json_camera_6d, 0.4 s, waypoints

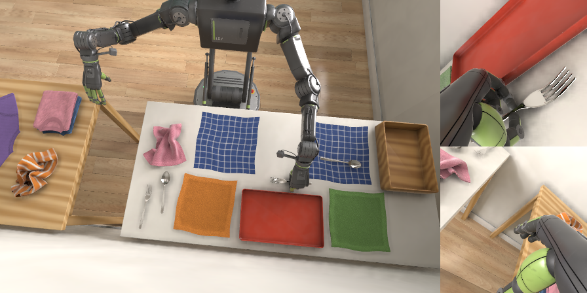R -512 -249 1085, 0 29 96, -10 95 -29, 96, tips 15 -12 123, 21 106 124, 4 106 125, -13 107 122, -28 104 102. L 328 168 1127, 1 29 96, 7 -95 29, 0, tips 18 -36 106, 19 -54 108, 6 -44 65, -10 -41 58, -22 -41 52. Base. Camera 1125, 0 -29 -96
{"right": {"position": [-0.512, -0.249, 1.085], "rotation": [0.995, 0.100, -0.031, -0.104, 0.952, -0.288], "gripper": 0.096, "thumb": [0.015, -0.012, 0.123], "index": [0.021, 0.106, 0.124], "middle": [0.004, 0.106, 0.125], "ring": [-0.013, 0.107, 0.122], "little": [-0.028, 0.104, 0.102]}, "left": {"position": [0.328, 0.168, 1.127], "rotation": [-0.997, -0.067, 0.028, 0.073, -0.955, 0.289], "gripper": 0.000, "thumb": [0.018, -0.036, 0.106], "index": [0.019, -0.054, 0.108], "middle": [0.006, -0.044, 0.065], "ring": [-0.010, -0.041, 0.058], "little": [-0.022, -0.041, 0.052]}, "base": [0.000, 0.000, 0.000]}

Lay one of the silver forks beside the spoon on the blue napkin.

{"right": {"position": [-0.511, -0.248, 1.085], "rotation": [0.995, 0.100, -0.030, -0.104, 0.952, -0.289], "gripper": 0.096, "thumb": [0.015, -0.012, 0.123], "index": [0.021, 0.106, 0.124], "middle": [0.004, 0.106, 0.125], "ring": [-0.013, 0.107, 0.122], "little": [-0.028, 0.104, 0.102]}, "left": {"position": [0.329, 0.157, 1.094], "rotation": [-0.997, -0.068, 0.028, 0.073, -0.954, 0.289], "gripper": 0.001, "thumb": [0.018, -0.039, 0.105], "index": [0.020, -0.051, 0.106], "middle": [0.006, -0.044, 0.064], "ring": [-0.011, -0.042, 0.057], "little": [-0.021, -0.041, 0.052]}, "base": [0.000, 0.000, 0.000]}
